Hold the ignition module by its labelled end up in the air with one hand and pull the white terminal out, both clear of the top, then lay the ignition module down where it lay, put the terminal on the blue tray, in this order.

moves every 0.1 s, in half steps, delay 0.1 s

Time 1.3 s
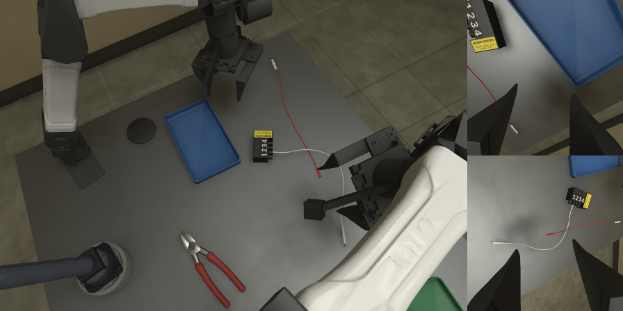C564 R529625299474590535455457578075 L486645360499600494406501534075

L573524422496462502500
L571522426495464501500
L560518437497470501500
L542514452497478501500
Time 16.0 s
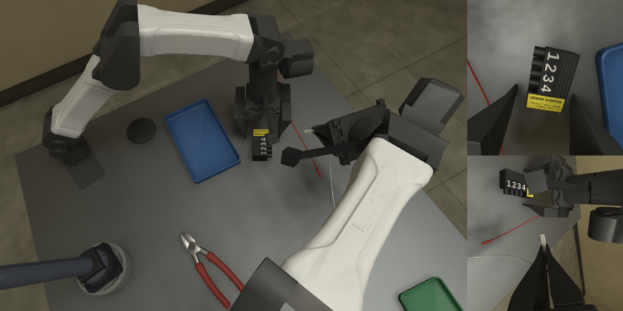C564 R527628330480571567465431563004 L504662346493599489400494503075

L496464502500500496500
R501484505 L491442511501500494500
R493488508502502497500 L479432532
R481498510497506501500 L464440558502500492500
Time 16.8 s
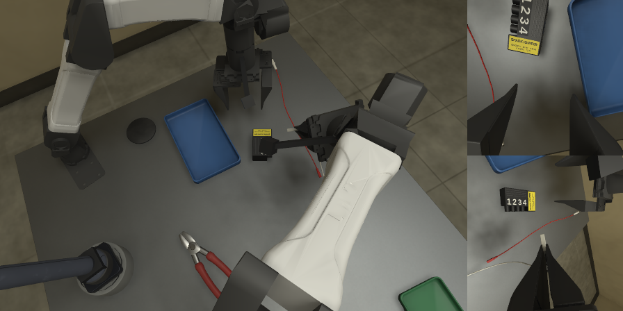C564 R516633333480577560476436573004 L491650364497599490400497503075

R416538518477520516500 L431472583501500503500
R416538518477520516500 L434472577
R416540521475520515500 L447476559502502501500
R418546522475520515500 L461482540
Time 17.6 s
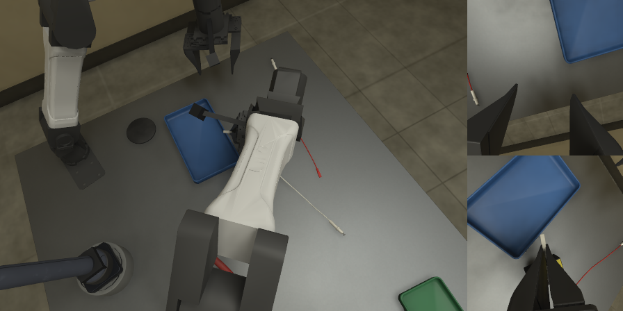C564 R482649340473589538509463592004 L477645381496599490400496503075

R441538514480514511500
R461524512486510508500
R477512508
hold
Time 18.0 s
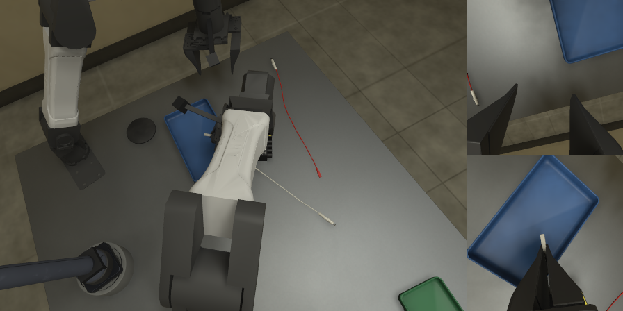C564 R474654342470590531518473595004 L478645381496599490400496503075

R498506503
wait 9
R500514500
R498526496496502500500
R498540492
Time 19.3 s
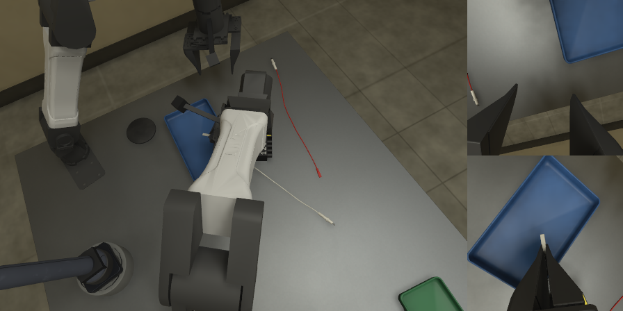C564 R473654342470590532517473595004 L478645381496599490400496503075

R498550487
R497544489
R500534493496500500522
hold
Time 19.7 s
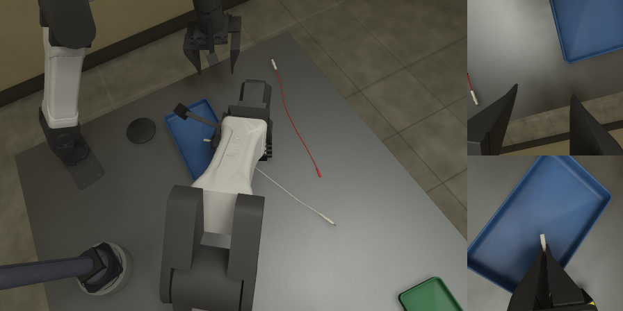C564 R473660341470590531518474595004 L478645381496599490400496503075

hold
hold
hold
hold
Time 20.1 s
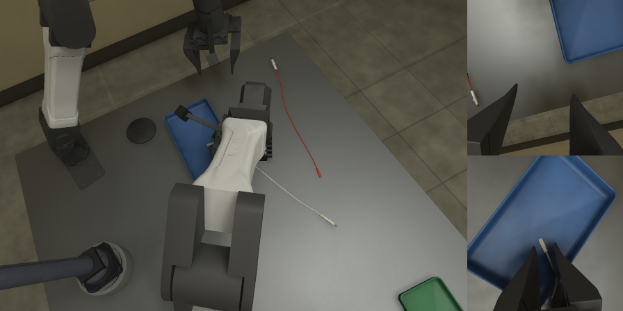C564 R473661340470591530518474595026 L478645381496599490400496503075

hold
R499504497497500501519
R499492497
R498468496
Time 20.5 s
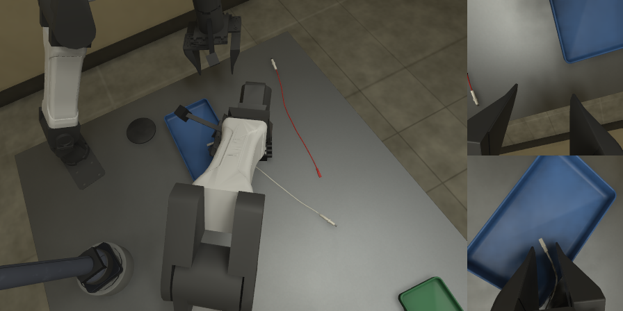C564 R473661340470591530518475595045 L478645381496599490400496503075

R502442497500500500530
R507422488
R512412472505500499500
R523416453
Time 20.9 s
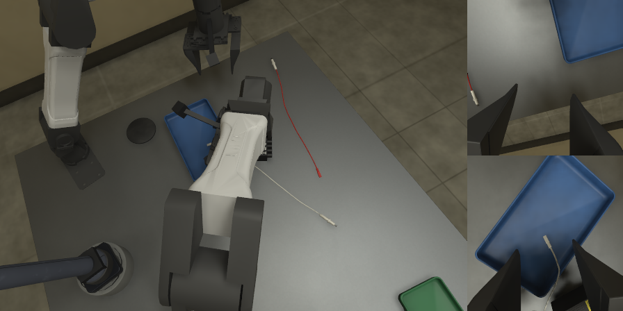C564 R474653337470591527518478596075 L478645381496599490400496503075

R529430438
R524454442
R515472455
R506486474
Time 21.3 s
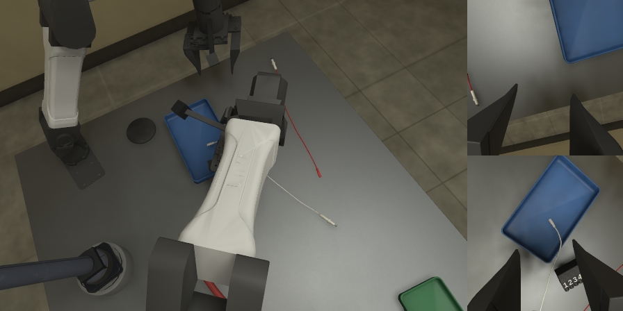C564 R479641328471591530518475595075 L478645381496599490400496503075

hold
hold
hold
hold
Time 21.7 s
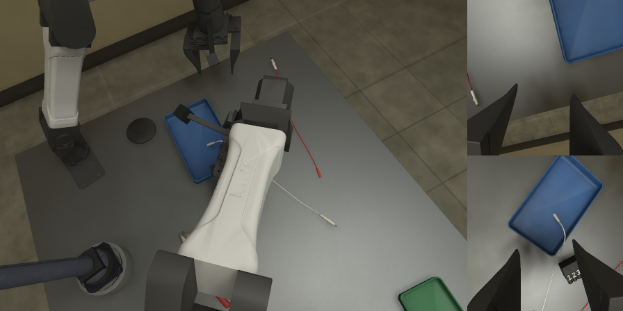C564 R480641326471591529518476595075 L478645381496599490400496503075

hold
hold
hold
hold
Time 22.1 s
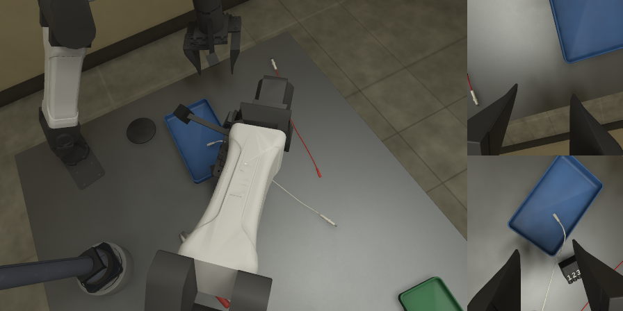C564 R480641326471591529518476595075 L478645381496599490400496503075

hold
hold
hold
hold
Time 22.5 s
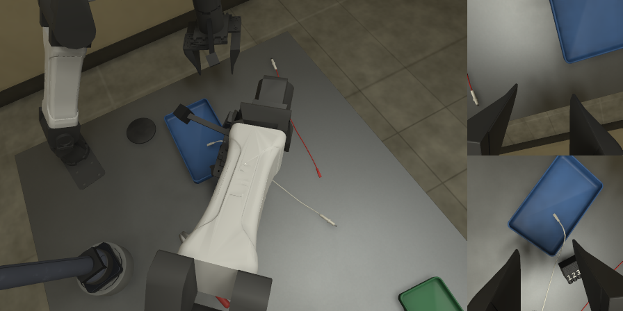C564 R480641326471591529518476595075 L478645381496599490400496503075

done
